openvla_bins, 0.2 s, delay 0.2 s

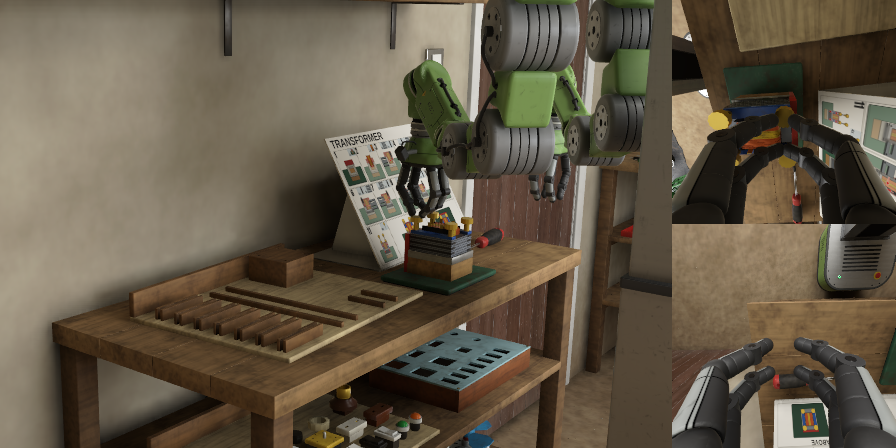R 480 -68 2136, -2 97 22, -59 17 -79, 22, tips 18 -19 147, 18 19 147, -18 19 147, -18 -19 146. L 175 -30 1916, -2 98 22, -74 -16 65, 9, tips 19 11 145, 18 -14 146, -18 -6 143, -18 6 143. Base. Camera 536, 2 -97 -22

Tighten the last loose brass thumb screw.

128 128 128 128 128 128 46 128 128 128 128 128 128 128 128 128 128 128 128 129 129 123 126 208 146 0 128 128 128 128 128 128 128 128 128 128 128 128 128 128 128
